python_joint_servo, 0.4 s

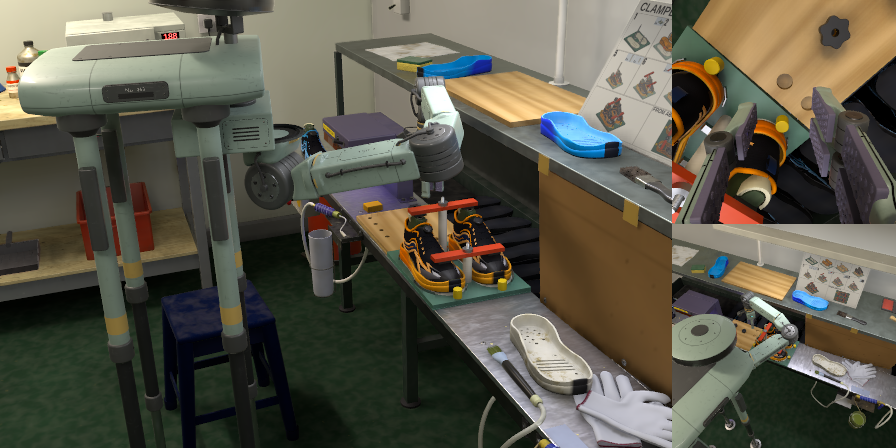R joints 30 101 -79 114 -75 95 -58, 610 205 155, 0 -1 -100, 59 81 0, 43. Torso joints 612. Base. Camera 209 -1671 859, 8 92 -38, 99 -10 -5
arm.servo_j([0.529, 1.771, -1.379, 1.988, -1.310, 1.666, -1.021])
arm.gripper.move(0.043)
torso.move(0.612)
base.move(0.000, 0.000, 0.000)

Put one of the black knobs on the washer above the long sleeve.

arm.servo_j([0.339, 1.699, -1.507, 1.927, -1.431, 1.588, -1.139])
